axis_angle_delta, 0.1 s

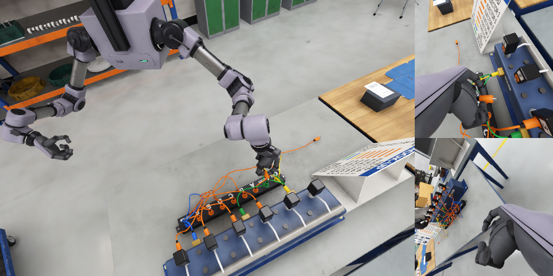R 455 -200 273, -48 86 -18, 67 23 -71, 12, tips 16 27 108, 23 65 109, 5 43 74, -11 40 66, -27 38 59. L 478 602 210, 52 -18 -84, 60 -63 50, 1, tips 12 -34 108, 22 -56 109, 5 -45 63, -12 -43 56, -28 -40 51. Base. Camera 823 543 893, -58 -21 -79, -17 98 -13

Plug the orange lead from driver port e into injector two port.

right position: 0.0 0.0 0.0; rotation: 0.36 0.39 0.85 0.2; gripper: 1.2; thumb: 0.0 -0.1 0.0; index: 0.0 0.0 0.0; middle: 0.0 0.0 0.0; ring: 0.0 0.0 0.1; little: 0.0 0.0 0.0
left position: 0.8 3.7 -1.4; rotation: 0.04 -0.16 0.99 13.7; gripper: 0.0; thumb: 0.5 -1.4 -0.7; index: -0.1 1.4 -0.9; middle: 0.0 0.0 0.0; ring: 0.0 0.1 0.0; little: 0.0 0.0 0.0
